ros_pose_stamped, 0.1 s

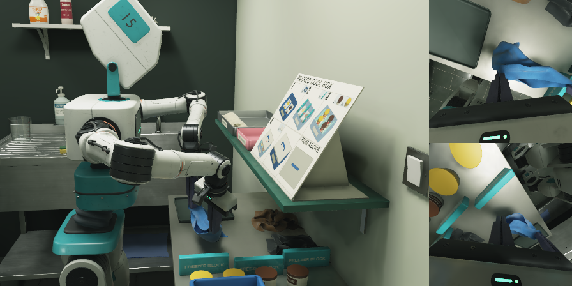R 384 -207 122, 3 41 -91, -66 70 29, 2. L 327 -4 119, 2 1 -100, 55 -84 0, 3. Base. Camera 259 -1348 673, 10 97 -24, 99 -10 1
right_pose: {position: {x: 0.3839, y: -0.2065, z: 0.1216}, orientation: {x: -0.339, y: 0.917, z: 0.190, w: 0.087}}
right_gripper: {position: 0.0017}
left_pose: {position: {x: 0.3271, y: -0.0044, z: 0.1189}, orientation: {x: -0.958, y: -0.285, z: -0.010, w: 0.000}}
left_gripper: {position: 0.0030}
base: {forward: 0.0000, left: 0.0000, turn_left: 0.000}

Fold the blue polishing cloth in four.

right_pose: {position: {x: 0.3796, y: -0.2015, z: 0.1543}, orientation: {x: -0.387, y: 0.903, z: 0.164, w: 0.087}}
right_gripper: {position: 0.0000}
left_pose: {position: {x: 0.3290, y: 0.0009, z: 0.1541}, orientation: {x: -0.968, y: -0.250, z: -0.018, w: 0.004}}
left_gripper: {position: 0.0003}
